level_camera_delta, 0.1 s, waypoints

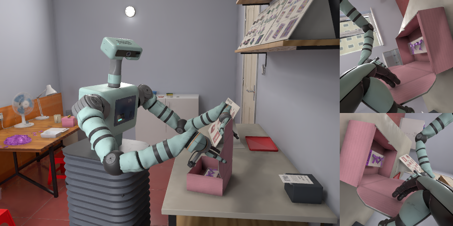R 198 395 1016, 81 58 8, -10 0 100, 50, tips 13 6 105, 18 66 105, 4 70 105. L 301 396 1270, 53 58 -62, 76 0 65, 50, tips 13 -6 105, 18 -66 105, 3 -71 105. Base. Camera 573, 0 20 98, 100 2 0

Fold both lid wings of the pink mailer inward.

R486499504500522499497t500499500i500492500m500501500 L487498506500478500498t500501500i500508500m500499500 B500500501
